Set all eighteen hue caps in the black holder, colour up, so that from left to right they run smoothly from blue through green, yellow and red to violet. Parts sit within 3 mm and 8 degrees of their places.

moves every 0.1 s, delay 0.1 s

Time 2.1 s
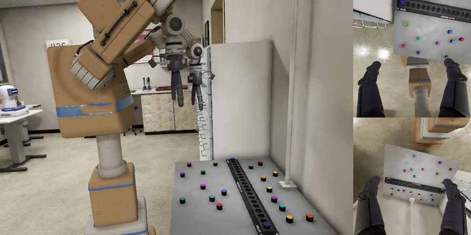C513 R498530452500600500482500598126t500426646i500574647e492457399 L519548522499600500518500402126t500575646i500426647e478467558

B477492555
B482494542
B490497524
B497499510
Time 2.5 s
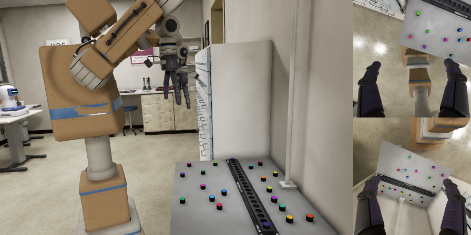C513 R494530459500600500467500594126t500426646i500574647e497457406 L503548532500600500533500406126t500575646i500426647e459467561

B501500511
B501500520
L497498501 B501500532
B501500542
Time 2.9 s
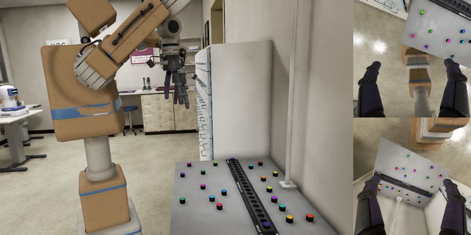C513 R496530462500600500463500593126t500426646i500574647e500457409 L502548535499600500537500407126t500575646i500426647e455467562

B501500551
B501500559
B502501568
B502501575
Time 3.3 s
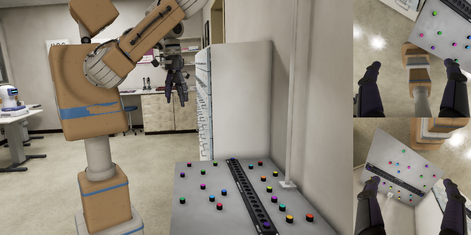C513 R498530474500600500450500587126t500426646i500574647e510457422 L494548547500600500550500413126t500575646i500426647e444467568

B501501577
B501500581
B502500582
B502501584
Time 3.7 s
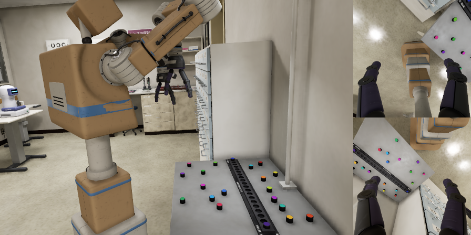C513 R499530495500600500432500574126t500426646i500574647e522457446 L479548565500600500568500426126t500575646i500426647e425467574

B502501583
B502501581
B502500578
B501500573
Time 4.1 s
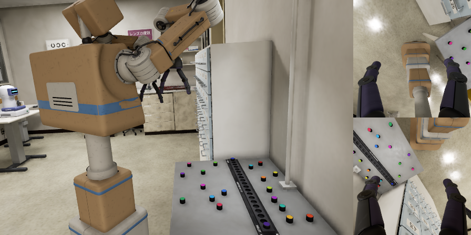C513 R495530516500600500417500555126t500426646i500574647e529457475 L459548579500600500583500445126t500575646i500426647e405467575

B501500567
B501501560
B501501551
B501500541
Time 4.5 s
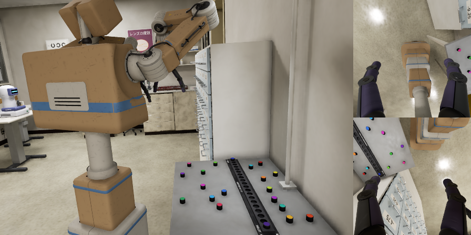C513 R488530531500600500407500538126t500426646i500574647e530457498 L440548587500600500592500462126t500575646i500426647e388467572

B501500531
B500500521
B500500510
hold
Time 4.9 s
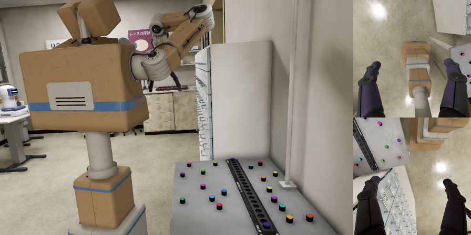C513 R484530539500600500404500529126t500426646i500574647e528457509 L431548590500600500596500471126t500575646i500426647e380467570

hold
hold
hold
hold
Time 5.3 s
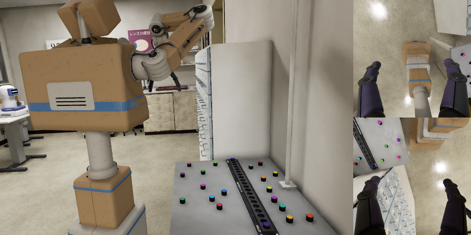C513 R484530539500600500404500528126t500426646i500574647e528457510 L430548590500600500596500472126t500575646i500426647e380467570

R504515497500499500500t500509500i500491500e505504499
R511533495500498500500t500512500i500488500e510508496
R517543492500497500500t500511500i500489500e515517498
R519546490500497500500t500508499i500490499
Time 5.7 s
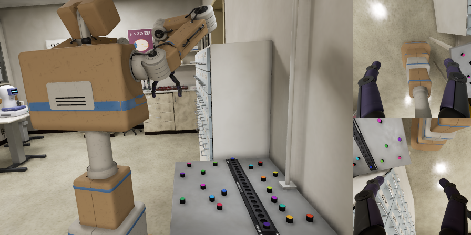C513 R487539538500600500404500527111t500436646i500564647e530459509 L430548590500600500596500471126t500575646i500426647e380467570

R520546487500497500500t500506500i500489500
R520544486501497500500t500505500i500489500
R521544483501497499500t500506500i500488500
R521543480501497499500t500507500i500489500
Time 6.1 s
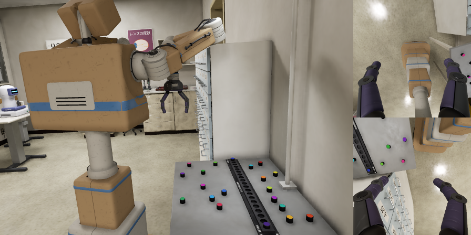C513 R496558533499600500403500522090t500444646i500551647e538471509 L430548590500600500596500471126t500575646i500426647e380467570

R519537480500498500500t500508500i500489500e517526487
R518532481500498500500t500508500i500488500e509506486
R516528481500497499500t500508500i500488500e500486491
R515524482t500508500i500488500e495479495
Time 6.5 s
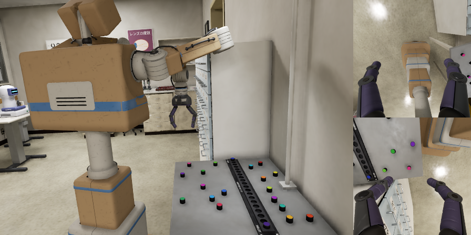C513 R504574526500600499402500519067t500454646i500537647e545480504 L430548589500600500596500471126t500575646i500426647e380467570

R515521482t500508500i500489500e503494491
R516521480500499500500t500511500i500494500e514517482
R518526474500498500500t500512500i500496500e525539468
R522531469500497500500t500512500e525550456
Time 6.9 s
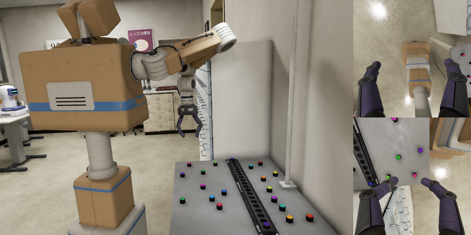C513 R511584518500600500401500516044t500465646i500526647e546478500 L430548590500600500596500471126t500575646i500426647e380467570

R524531465500497500500t500503499i500492498e521549442
R523529464501497499500t500512496i500478492e512543437 Le502502500
R523527461501497499500t500503500i500501500e503535431
R523526460500497499500t500501501
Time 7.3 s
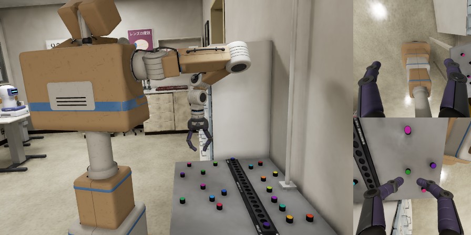C513 R521598504499600500401499512018t500478644i500513643e555498477 L430548589500600500596500471126t500575646i500426647e380467570

R522524459500497499500e491515440
R522523458500497499500i500505501e488503448
R522521456500497499500e487492457
R521520455500496499500e488488466
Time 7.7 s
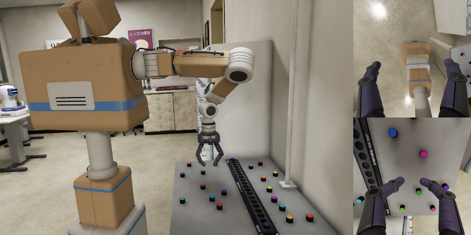C513 R530608487500600500400500508031t500476646i500524646e551505451 L430548589500600500596500471126t500575646i500426647e380467570

R518518456e490486477
R516517457501497500500e494486487
R512513465501497500500e497489494
R507509475e500494501
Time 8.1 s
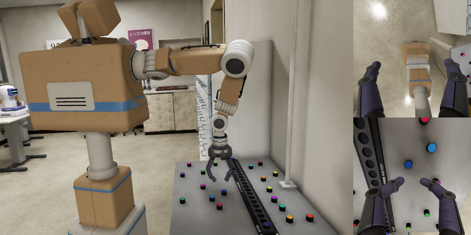C513 R538616469500600500400500504031t500476646i500524646e547499440 L430548589500600500596500471126t500575646i500426647e380468570

R502504487500499499500
R499500496
hold
hold
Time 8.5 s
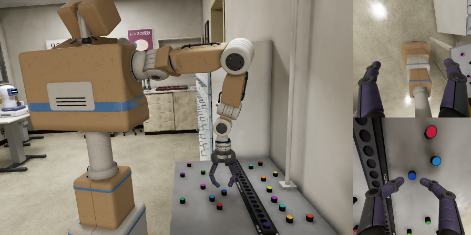C513 R539618464500600500400500502031t500476646i500524646e547497440 L430548590500600500596500471126t500575646i500426647e380468570

hold
hold
R497498499
hold
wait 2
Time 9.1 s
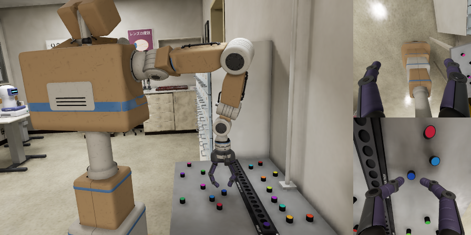C513 R539618464500600500400500502031t500476646i500524646e546497440 L430548589500600500596500471126t500575646i500426647e380468570

R500507500
R501515500e508511520
R500517500e510512522
R499513500
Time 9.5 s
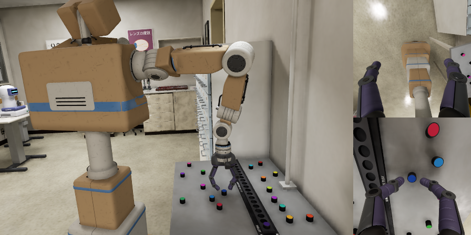C513 R539623464500600500400500502031t500476646i500524646e548499444 L430548589500600500596500471126t500575646i500426647e380468570

R498507499
hold
hold
hold
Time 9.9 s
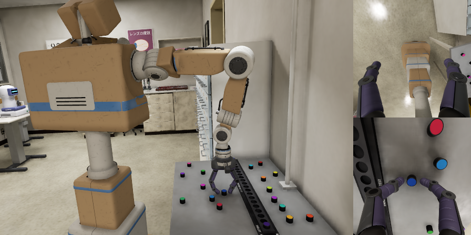C513 R539626464500600500400500502031t500476646i500524646e550502448 L430548589500600500596500471126t500575646i500426647e380467570

Rt500505500i500495500
hold
Rt500505500
Rt500505500i500495500
Rt500505500
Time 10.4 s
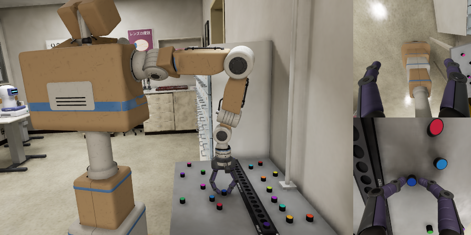C513 R539626464500600500400500502022t500481646i500520646e550502448 L430548590500600500596500471126t500575646i500426647e380467570

Rt500505500i500495500
Rt500502499i500496499
Rt500506497i500489496
Rt500510495i500484493
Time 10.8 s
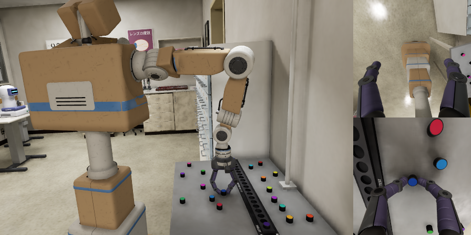C513 R539625464500600500400500502018t500484646i500518647e550502448 L430548589500600500596500471126t500575646i500426647e380467570

hold
R499497500t500511496i500484494
R500488501
R501478504501500500500
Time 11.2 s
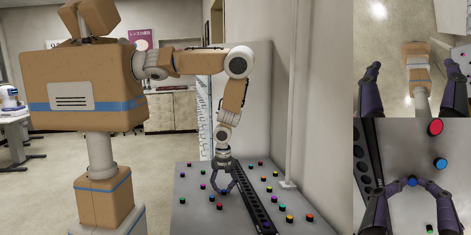C513 R539625465500600500400500502015t500484645i500517646e550502448 L430548589500600500596500471126t500575646i500426647e380467570

R505474518502500500500
R511476533503500500500
R516485545503500500500
R517494549502500500500
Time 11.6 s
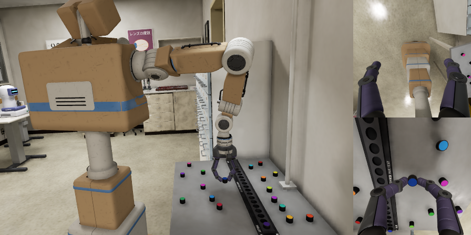C513 R543616474500600503400500502015t500485646i500517646e548497443 L430548589500600500596500472126t500575646i500426647e380467570

R517498550502500500500
R517498550503500500500
R517498550503500500500
R516499549503500499500
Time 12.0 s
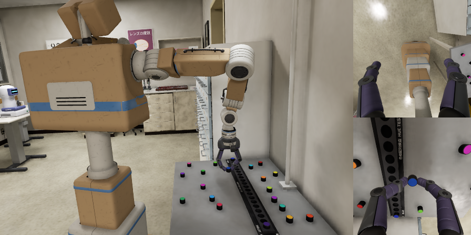C513 R551615495500600507400500502015t500485646i500517646e552503453 L430548590500600500596500471126t500575646i500426647e380467570

R517499551503500499500
R517498551503500499500
R517498550503500499500
R516500548503500499500
